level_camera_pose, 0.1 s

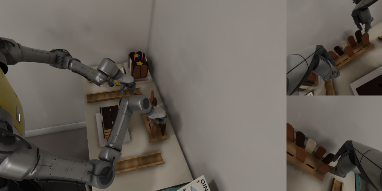R 141 929 621, 0 100 0, 97 0 25, 9, tips 16 32 134, 16 69 135, 7 47 81, -11 44 71. L -20 901 795, 0 100 0, -97 0 -25, 9, tips 16 -33 135, 17 -68 136, 7 -47 80, -11 -43 71. Base. Camera 1105, 6 75 65, 100 -8 0
R535732405500600500597500525009t500500500i500500500m500500500r500500500 L495725449500600500403500475009t500500500i500500500m500500500r500500500 B500500500

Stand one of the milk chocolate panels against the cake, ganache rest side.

Rm500500499 L506727455500600500403500475009
